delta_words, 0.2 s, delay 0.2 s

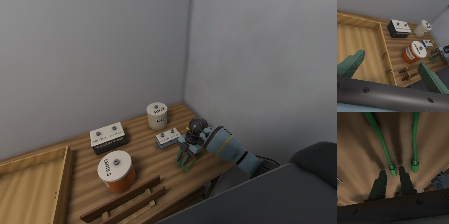R 63 613 363, -37 86 -35, 68 0 -73, 25. L -497 327 12, 18 51 84, 95 -30 -3, 110. Base. Head -20 39. Camera 635, 0 63 78, 100 0 0

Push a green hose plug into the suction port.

R down 4 tipaway 0 close 25 L right 0 B500500500
